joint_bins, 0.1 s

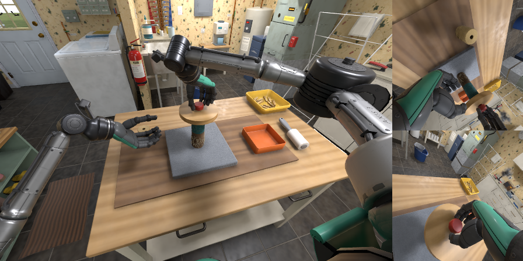R joints 94 36 -86 92 56 -108 106, 549 -192 256, -1 0 -100, 55 -84 0, 38, tips 15 20 124, 21 73 126, 4 73 126, -12 73 122, -27 75 109. L joints 36 24 -30 99 72 -71 135, 520 -24 222, 20 -98 3, -12 0 99, 42, tips 15 -18 124, 21 -75 125, 4 -76 126, -12 -76 122, -27 -78 109. Torso joints 350. Base. Head -19 40. Camera 95 -28 555, 70 -25 -67, -32 -95 1

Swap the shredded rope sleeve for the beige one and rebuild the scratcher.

128 128 128 128 128 128 128 85 128 126 128 128 128 128 128 127 128 128 125 128 128 128 128 128 128 128 128 128 128 128 111 128 128 128 128 128 128 128 128 128 128 128 128 128 128 128 128 128 128 128 128 128
